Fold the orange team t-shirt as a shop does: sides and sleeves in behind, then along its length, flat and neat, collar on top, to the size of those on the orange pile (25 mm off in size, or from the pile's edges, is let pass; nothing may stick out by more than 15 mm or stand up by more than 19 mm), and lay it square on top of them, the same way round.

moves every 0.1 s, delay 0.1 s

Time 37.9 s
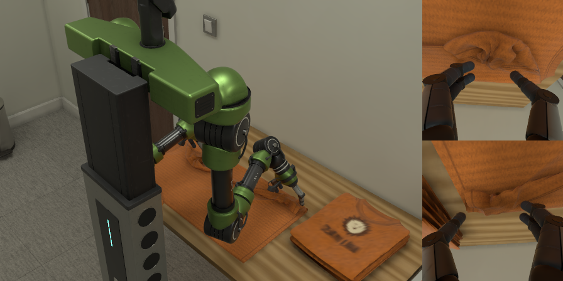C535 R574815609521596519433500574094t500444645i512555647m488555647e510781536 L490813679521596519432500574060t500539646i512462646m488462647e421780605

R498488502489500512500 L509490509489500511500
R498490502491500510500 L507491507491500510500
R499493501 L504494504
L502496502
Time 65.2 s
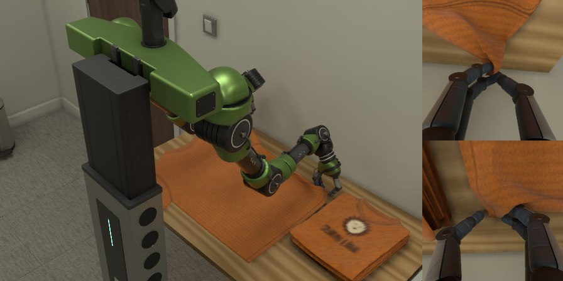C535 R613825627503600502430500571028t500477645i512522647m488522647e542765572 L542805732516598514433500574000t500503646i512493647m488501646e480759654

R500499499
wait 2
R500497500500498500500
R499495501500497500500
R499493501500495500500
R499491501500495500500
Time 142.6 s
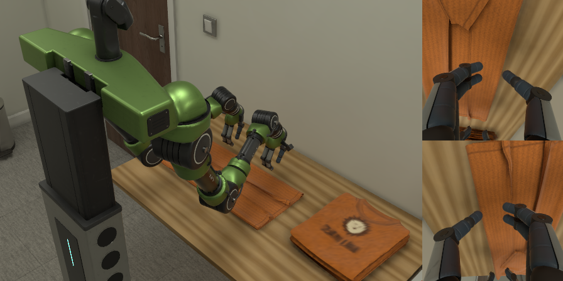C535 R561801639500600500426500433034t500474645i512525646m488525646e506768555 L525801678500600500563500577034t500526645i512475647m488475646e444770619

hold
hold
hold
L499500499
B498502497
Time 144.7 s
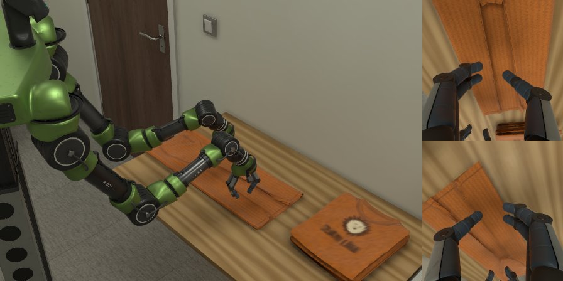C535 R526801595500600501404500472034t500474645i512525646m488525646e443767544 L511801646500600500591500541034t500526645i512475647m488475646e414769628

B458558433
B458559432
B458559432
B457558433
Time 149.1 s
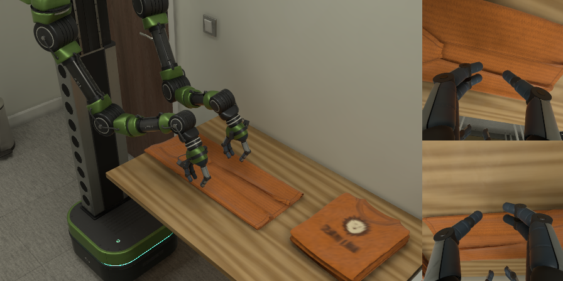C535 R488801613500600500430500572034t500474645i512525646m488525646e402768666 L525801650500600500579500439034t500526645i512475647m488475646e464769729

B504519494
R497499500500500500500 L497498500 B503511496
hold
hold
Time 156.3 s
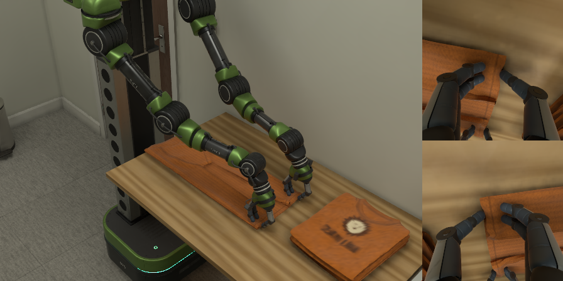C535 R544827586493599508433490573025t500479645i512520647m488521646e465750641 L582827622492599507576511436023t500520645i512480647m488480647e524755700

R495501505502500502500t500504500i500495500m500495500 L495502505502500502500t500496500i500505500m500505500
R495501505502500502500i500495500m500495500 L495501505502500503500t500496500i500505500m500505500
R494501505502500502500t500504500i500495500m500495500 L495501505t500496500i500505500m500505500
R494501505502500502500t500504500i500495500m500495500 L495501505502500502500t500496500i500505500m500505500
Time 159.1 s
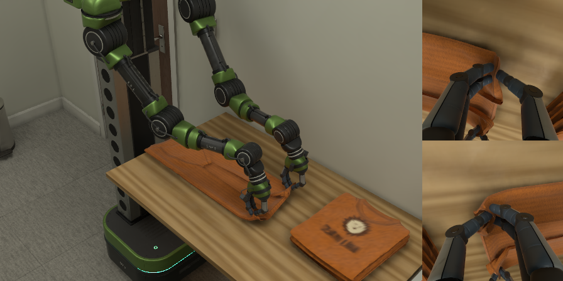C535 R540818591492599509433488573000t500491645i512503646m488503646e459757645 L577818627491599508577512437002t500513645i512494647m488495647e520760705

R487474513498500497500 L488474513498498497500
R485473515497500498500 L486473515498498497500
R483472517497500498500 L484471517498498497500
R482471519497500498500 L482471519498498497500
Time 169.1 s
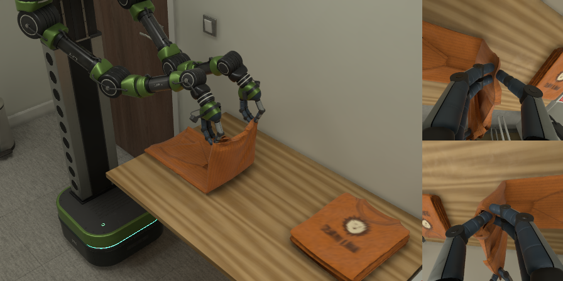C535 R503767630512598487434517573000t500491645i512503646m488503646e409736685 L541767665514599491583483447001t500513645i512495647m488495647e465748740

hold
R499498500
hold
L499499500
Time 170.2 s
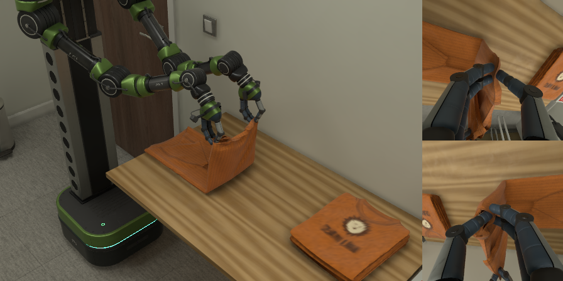C535 R504767630512598487434517573000t500491645i512503646m488503646e409736686 L542767665514599491583483447001t500513645i512495647m488495647e465748740

R490486508498500498500 L491486509499500498500
R488485509 L490485511499500497500
R486485510498500498500 L489484512499500497500
R486484511498500498500 L488484512499499497500
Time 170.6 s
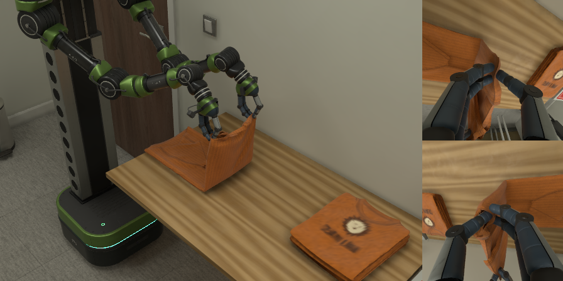C535 R502764632513598486434519573000t500491645i512503646m488503646e407739687 L540764668516598490582481447001t500513645i512495647m488495647e464750741

R485485513498500498500 L487485513499499498500
R484485514498500498500 L486485514498500497500
R483487515498500498500 L485485516498500497500
R482487517497500498500 L483487518498500497500
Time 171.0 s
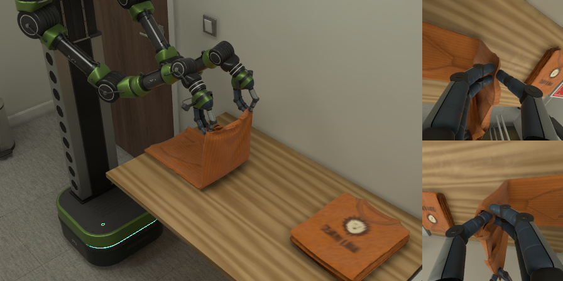C535 R497758636516597483435523572000t500491645i512503646m488503646e405744689 L536759672519597488582477448001t500513645i512495647m488495647e462753743

R481488519497500497500 L481487519498500496500
R479489520497500497500 L480489520498500496500
R479491521497500497500 L478491521498500496500
R478494522497500497500 L478494522498500496500
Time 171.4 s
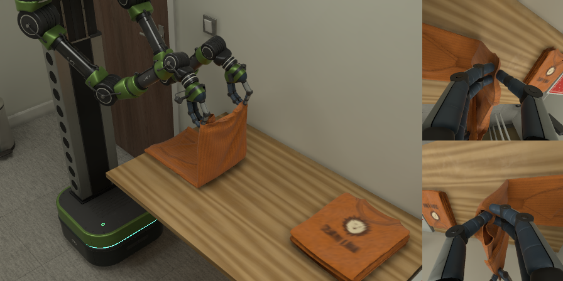C535 R491755642519596480435528571000t500491644i512503646m488503646e401750693 L530755678524596485581472448001t500513645i512495647m488495647e458758747

R478500523496500497500 L477500523498500496500
R477505523496500497500 L477505523498500496500
R477512524497500497500 L477512523498500496500
R477517523497500497500 L477517523498500497500
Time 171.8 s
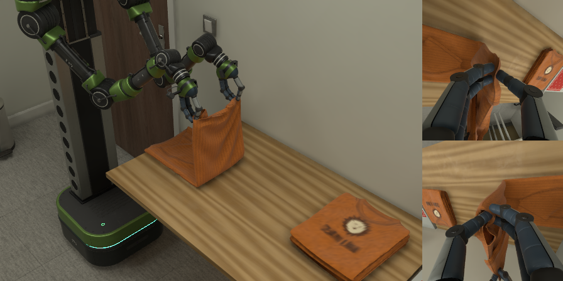C535 R485755649522594476436533570000t500491644i512503646m488503646e395757698 L524755685528594482580467449001t500513645i512495647m488495647e452764753

R477521524497500498500 L477521524498500497500
R477523523497500498500 L478523524498500497500
R477524522497500498500 L478524523498500496500
R478524522497500497500 L478524522498500496500
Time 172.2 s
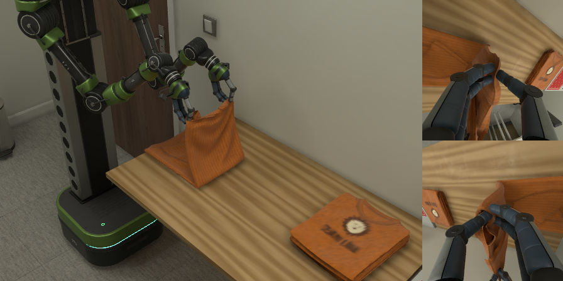C535 R478762657525593473437537568000t500492644i512503646m488503646e386765704 L517762693531593480578463450001t500513645i512495647m488495647e444772762

R478525521 L478525521498500497500
R479526521498500497500 L479526521498500497500
R480527521498500498500 L480526521498500497500
R480528520497500498500 L480527520498500497500
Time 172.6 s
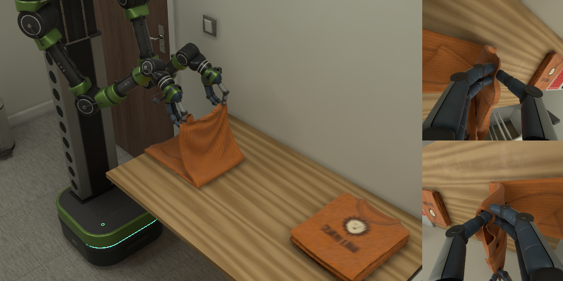C535 R471770663528591470438541567000t500492644i512503646m488503646e375772709 L510770700535591478577459451001t500513645i512495647m488495647e434777773

R481527520497500498500 L480527520498500497500
R481527519497500497500 L481527520498500497500
R481527520 L481527519498500497500
R481527519498500497500 L482526519498500497500
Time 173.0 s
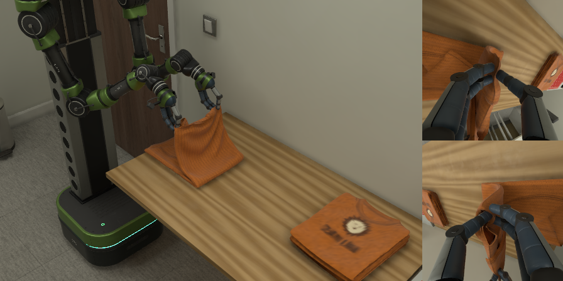C535 R466779670530589467440545566000t500492644i512503646m488503646e364777714 L505779706537590476575456452001t500513645i512495647m488495647e425780785

R482526518497500498500 L482526518498500497500
R482525518497500498500 L482525518498500497500
R483524518497500498500 L483524518498500497500
R483523517498500497500 L483523517498500497500
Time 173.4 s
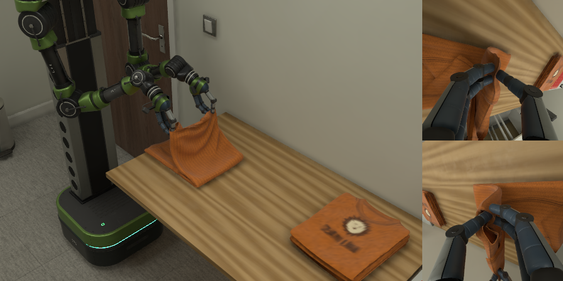C535 R460788676532588464441548565000t500492644i512503646m488503646e354779717 L499788712540588474574452453001t500513645i512495647m488495647e416781796

R484522516498500497500 L484522517499500497500
R485521515498500498500 L484521516499500497500
R486520515498500498500 L485520515499500497500
R486520514498500498500 L486520514498500497500
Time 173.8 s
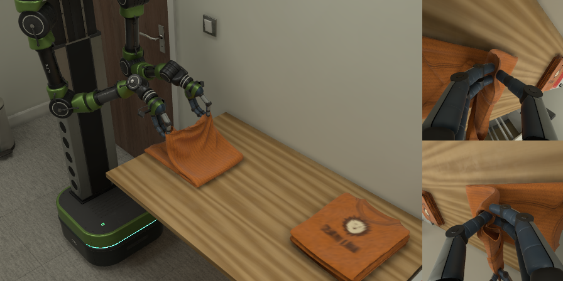C535 R455795681534586462442551564000t500492644i512503646m488503646e344781719 L495795717543586473572449454001t500513645i512495647m488495647e408780806

R487519514498500498500 L487519513
R487518513498500498500 L487518513498500498500
R488516512 L488516512499500498500
R489515511498500498500 L489515511499500498500
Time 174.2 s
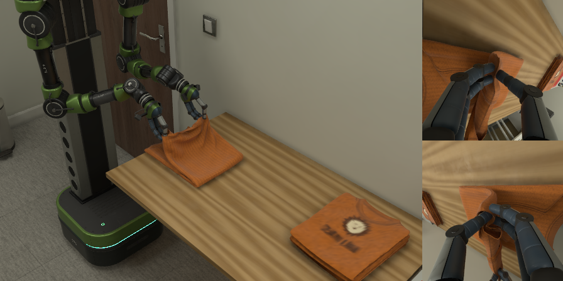C535 R452801685536584460443554562000t500492644i512503646m488503646e338781719 L491801721545584471571446455001t500513645i512495647m488495647e403778813

R490514510 L490514510499500498500
R491512509 L491512509499500498500
R494508506 L493508506
R496504504
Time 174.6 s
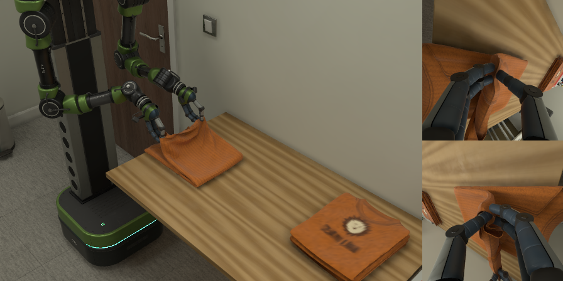C535 R449806688537583459444556561000t500492644i512503646m488503646e333781719 L488806724547583470570444455000t500513645i512495647m488495647e400776819

hold
L499500501
hold
R499499500
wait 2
R501493498 L501493499
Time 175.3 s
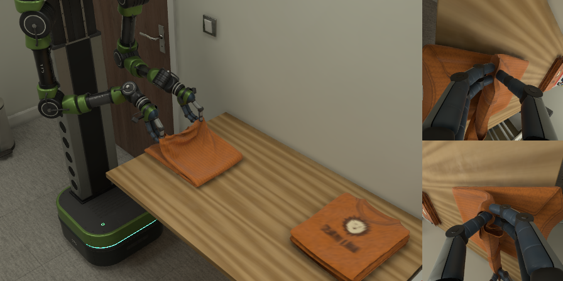C535 R448806689537583459444555562000t500492644i512503646m488503646e332781719 L487806725547583470570444455000t500513645i512495647m488495647e399775820

R502486496501500501500 L504486496501500501500
R504479493 L506478494501500502500
R505475491502500502500 L508474493502500503500
R506471489502500502500 L509471491502500503500
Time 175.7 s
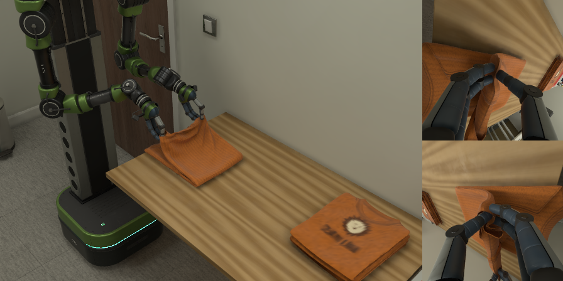C535 R449802687537584460443554562000t500492644i512503646m488503646e334781719 L489802724546584471571446455000t500513645i512495647m488495647e400776818

R507468488503500503500 L510467490502500503500
R509464487503500503500 L512465489502500503500
R510462486503500503500 L513462488502500504500
R511460485503500503500 L513461487503500504500
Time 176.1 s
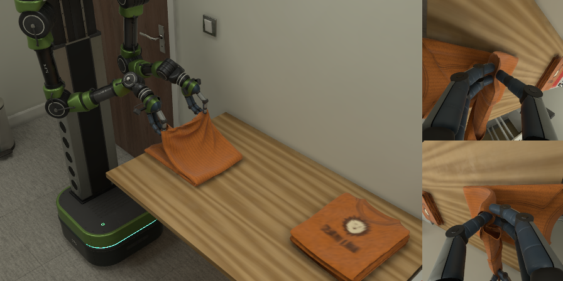C535 R452792683534586463442551564000t500492644i512503646m488503646e340781719 L492792720543586473573449454000t500513645i512495647m488495647e405779810

R512459485504500503500 L514459486503500504500
R513459484504500503500 L514458485503500504500
R514459484503500503500 L514458484502500504500
R514459484503500503500 L514459484502500504500
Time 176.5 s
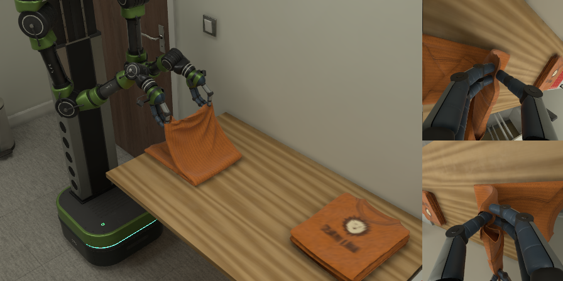C535 R455781679531589466441546566000t500492644i512502646m488503646e351780718 L496781716539589475575454452000t500513645i512495647m488495647e414781798

R514460484503500503500 L514460484502500503500
R514462484503500503500 L514462484502500503500
R513464485 L514464485502500503500
R512467486502500502500 L513467486502500503500
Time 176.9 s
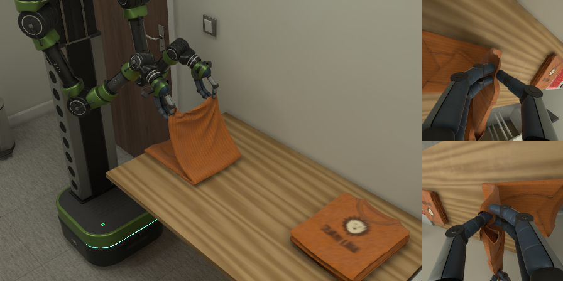C535 R461767673528591469439541567000t500492644i512502646m488503646e365776714 L502767710535591478577458451000t500513645i512495647m488495647e425780784

R511470487502500502500 L512469487502500503500
R510474488502500502500 L510473488
R508478490 L508477490501500502500
R505485493501500501500 L505485494
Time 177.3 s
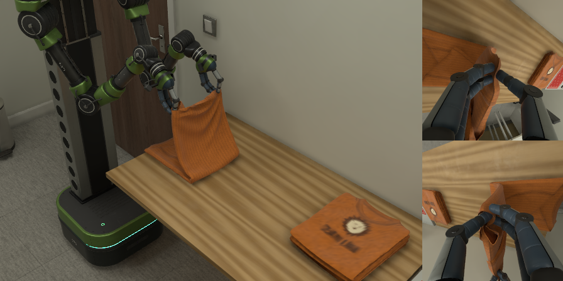C535 R465758668526592471438538568000t500492644i512502646m488503646e376772711 L506758706532592479578462450000t500513645i512495647m488495647e435777772

L502491497
R500496499
hold
hold
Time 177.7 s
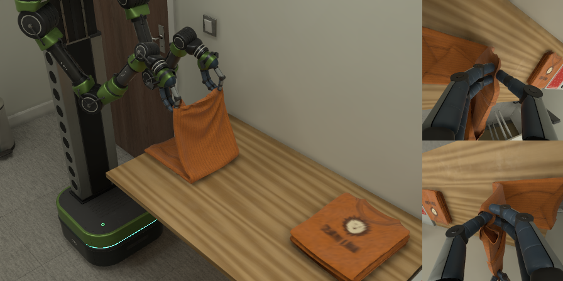C535 R466755667525593472437538568000t500492644i512502646m488503646e380770709 L507755705531593480578463450000t500513645i512495647m488495647e439775768

R499499500
hold
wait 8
R497503503500500499500 L497503502500500499500
R495508505 L495507505
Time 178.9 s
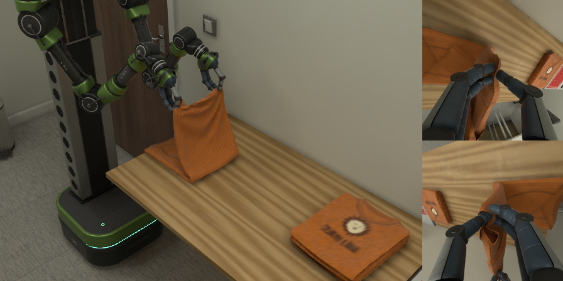C535 R466755667525593472437538568000t500492644i512502646m488503646e380769709 L507755705532593480578462450000t500513645i512495647m488495647e439775768

R493512507499500499500 L493512507499500498500
R491514508498500498500 L491514508
R491516508 L491516508499500498500
R490518509498500498500 L490518509498500498500
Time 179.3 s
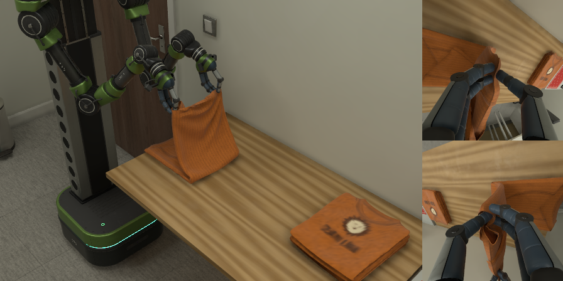C535 R464759669526592471438539568000t500492644i512502646m488503646e376772711 L505759707533592479578461451000t500513645i512495647m488495647e436777772

R490520510498500498500 L490520510498500497500
R489521511497500498500 L489521511498500497500
R488522512497500497500 L488522512498500497500
R487524512 L487523512498500497500
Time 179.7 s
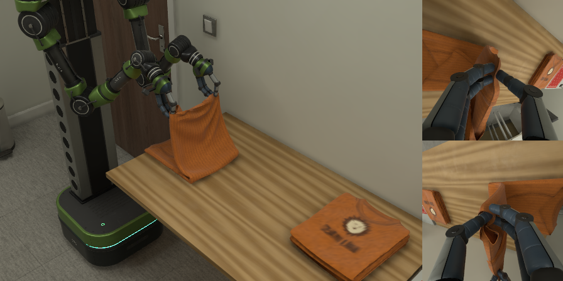C535 R462765672528591469439542567000t500492644i512502646m488503646e369775713 L503765709535591477577458451000t500513645i512495647m488495647e429779780

R487525513497500497500 L486525513498500497500
R486525513497500497500 L486526513498500496500
R486526514497500497500 L486526514498500496500
R485527515497500497500 L486526515498500496500
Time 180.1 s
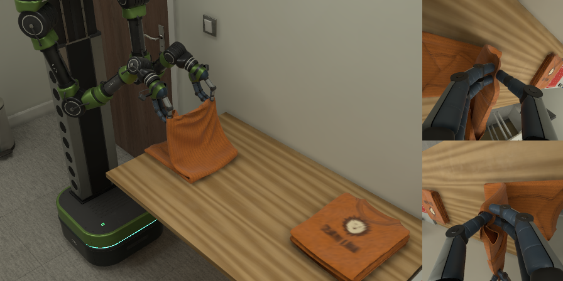C535 R458774676531589466440546566000t500492644i512502646m488503646e359778716 L499774714539589475575454452000t500513645i512495647m488495647e420781790

R485528515497500497500 L485527515498500496500
R485528516497500497500 L484528516498500496500
R484528516497500497500 L484528516498500496500
R484528516497500497500 L484528516497500496500
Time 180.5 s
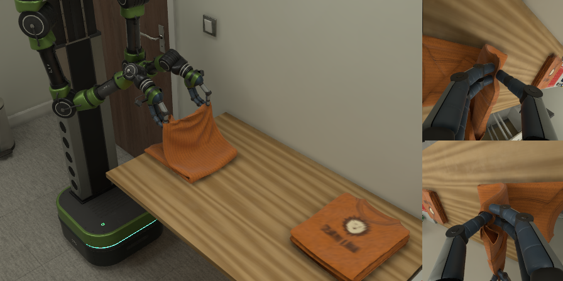C535 R453783681534586463442550564000t500492644i512502646m488503646e348780718 L494783719543586473573450454000t500513645i512495647m488495647e411781802

R484528516497500497500 L484528516497500496500
R485528516497499497500 L484528516497500496500
R485528515497499497500 L484528516498500496500
R485528515497500497500 L485528515498500496500
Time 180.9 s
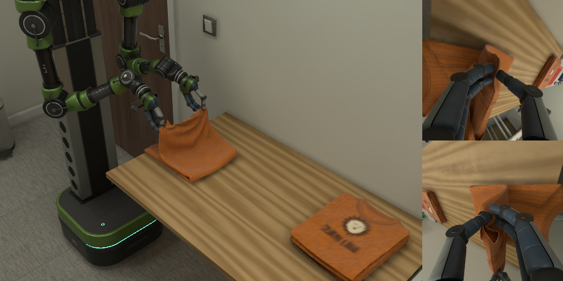C535 R449792686537584460443554562000t500492644i512502646m488503646e337781719 L490792724546584471571445455000t500513645i512495647m488495647e403778813

R485527515496500497500 L485527515498500496500
R486526514496500497500 L486526514497500496500
R487525514496500497500 L487525513497501496500
R487524513497500497500 L488525513497501496500
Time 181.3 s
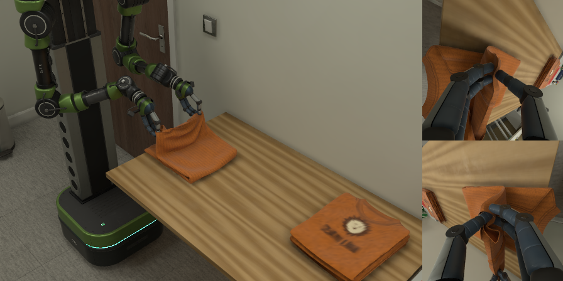C535 R444801691539581457445559560000t500492644i512502646m488503646e329781719 L485800728550581469568441457001t500513645i512495647m488495647e397774823

R488524512497500497500 L488524512498500496500
R489523511497500497500 L488523512498500497500
R489521510497500497500 L489521511498500497500
R490520510498500497500 L490520510498500497500
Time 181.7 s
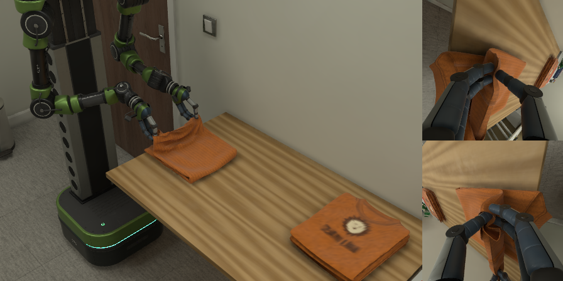C535 R441808694542578454447563557000t500492644i512502646m488503646e323780718 L482808732553578467566437458001t500513645i512495647m488495647e394771829

R491518509498500497500 L491518509498500497500
R492517509498500498500 L492517508498500497500
R492515508498500498500 L492515507
R494513507 L493513506499500498500
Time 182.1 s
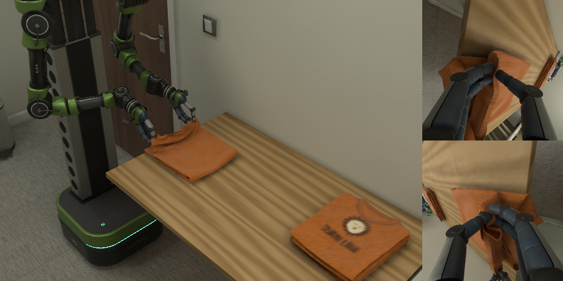C535 R438814697544576452449566556000t500492644i512502646m488503646e320780716 L479814735555576465564434460001t500513645i512495647m488495647e393769833

R495509504499500499500 L495509505499500498500
hold
hold
hold
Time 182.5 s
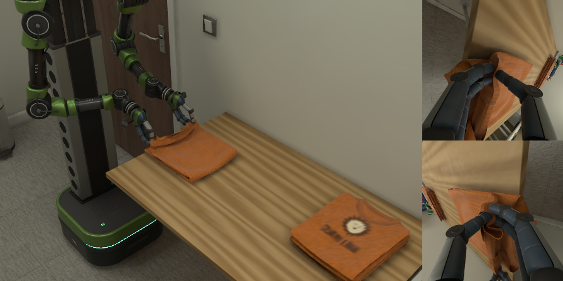C535 R437817699545574451450567555000t500492644i512502646m488503646e319780715 L478817736557574464563433460001t500513645i512495647m488495647e393768836

hold
R500500500
hold
R499501501499500499500 L499501501
R497502501 L499502502499501499500
R496503501498500498500 L499503504499502498500
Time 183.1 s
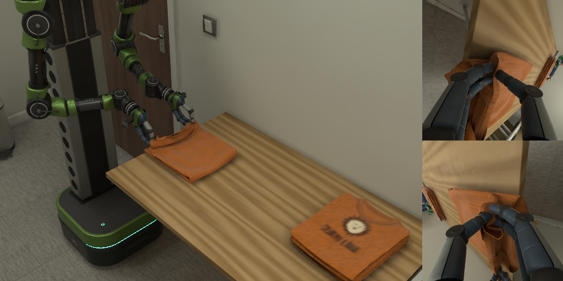C535 R437817699545574451450567555000t500492644i512502646m488503646e319780715 L478817736557574464563433460001t500513645i512495647m488495647e393767836

R495504502498500498500 L498503505498502497500
R494504502497500498500 L498504506498502497500
R494505503497500497500 L498505506498502497500
R494505502497500497500 L498505506498502497500
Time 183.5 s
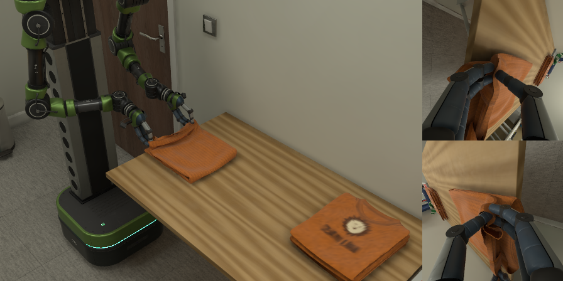C535 R435818699547572449452570553000t500492644i512502646m488503646e318779715 L478818738558572461560430460001t500513645i512495647m488495647e391766836

R494505502 L498505505498502497500
R495504502498500498500 L498504505498502497500
R496503502498500498500 L498503504
R497502501 L498502503499501498500
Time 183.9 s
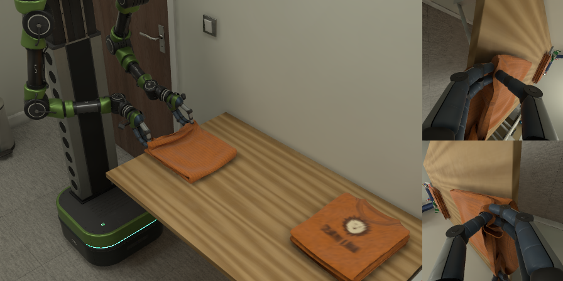C535 R434820700549569447453572551000t500492644i512502646m488503646e317779714 L477820740559569458556428460001t500513645i512495647m488495647e388765836

hold
hold
hold
L500500500
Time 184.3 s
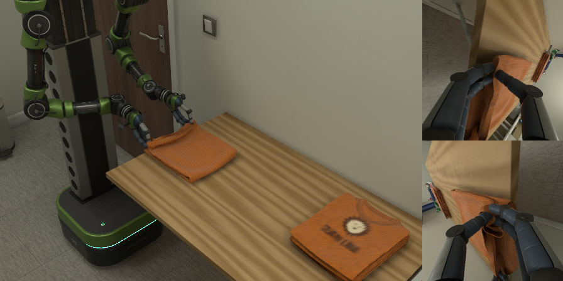C535 R433820700549568446454573550000t500492644i512502646m488503646e317779713 L477820740560568458555427460001t500513645i512495647m488495647e387765837

hold
hold
hold
hold
hold
L500500500
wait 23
Lt500473485
R499500500
R498501501 L499501501
R497503502499500499500 L498503502499501499500
R496504503498500498500 L497504504499501498500
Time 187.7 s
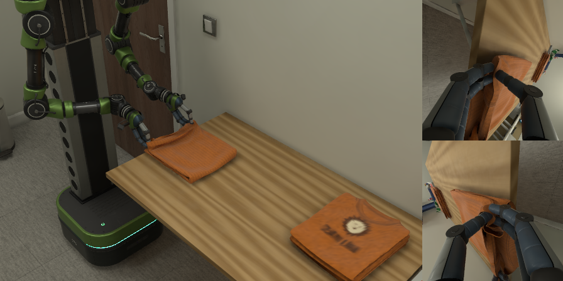C535 R433820700549568446454573550000t500492644i512502646m488503646e317779713 L477821740560568458555427461001t500513645i512495647m488495647e387765836

R495505504498500498500 L496505505498501498500
R495505504498500498500 L496505505498501498500
R495506504498500498500 L496505505498501498500
R496505503 L497505504499501498500
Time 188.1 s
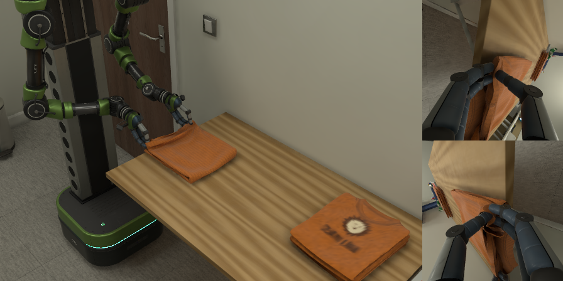C535 R432822701551566445455575549000t500492644i512502646m488503646e317779712 L476822741561566456553425461001t500513645i512495647m488495647e386764837

R496504502499500499500 L497504504
hold
hold
hold
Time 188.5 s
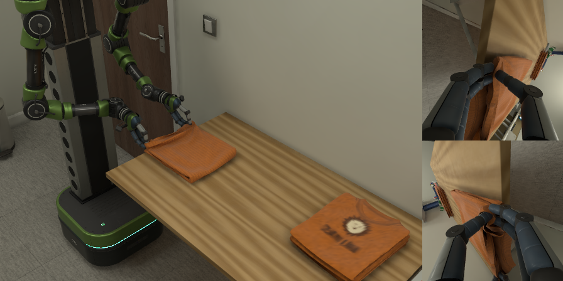C535 R431823702552564444457576548000t500492644i512502646m488503646e316779712 L475823743561565455552424461001t500512644i512495647m488495647e385764837

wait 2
R499500501t500523486i500481489m500481489 Lt500474486i500522487m500521488
Rt500512493i500493495m500493495 L499500501t500485493i500510493m500509494
R499499501t500495499i500510499m500510499 L499499501t500501499i500493498m500493498
R499499501t500486501i500515500m500517501 Lt500510501i500485499m500485499
R499498501t500484502i500519501m500518501 L499499501t500512502i500485500m500485500
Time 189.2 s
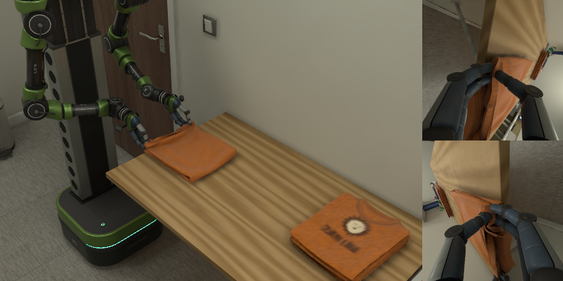C535 R430823702552564444456576548000t500490643i512507645m488507645e316779712 L475823743561565455552424461005t500512644i512491646m488490646e385764837

R499499502t500489502i500513501m500512501 L499499501m500489501
R499499501t500496501i500506501m500504501 L499499502t500503501i500496501m500496501
R498499501i500501500 L499498501
R498498501t500501500m500499500 L498499501t500499500i500501500m500501500
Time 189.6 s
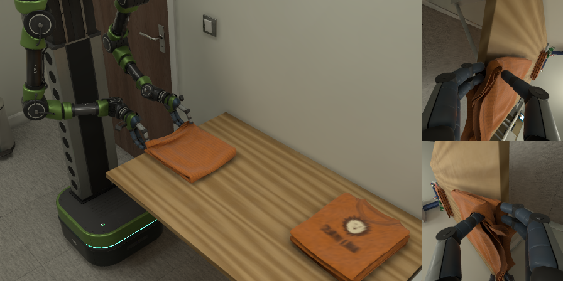C535 R430823703552564444456576548028t500477646i512522646m488522647e316779711 L475823743561565455552424461028t500523646i512478647m488478647e384763837

Ri500499500 L498499501
hold
hold
hold
hold
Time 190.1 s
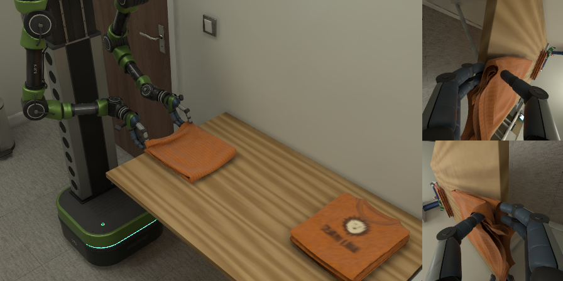C535 R430823703552564444456576548026t500478645i512521646m488521646e316779711 L474823744561565455552424461027t500522646i512479647m488479647e384763838

R497500504 L497500503
R494500507 L494500506
R492501509 L491500508
R491501510 L490500509
R491501510 L489500509
